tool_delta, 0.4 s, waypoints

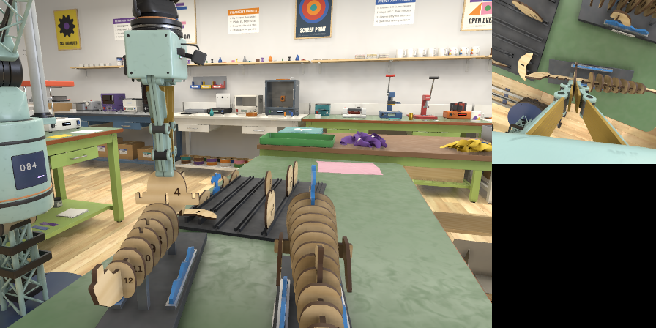R -159 143 633, 0 100 1, -4 1 -100, 4. Camera 363, 0 22 98, 100 0 0

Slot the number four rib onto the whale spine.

R500500511500500500496
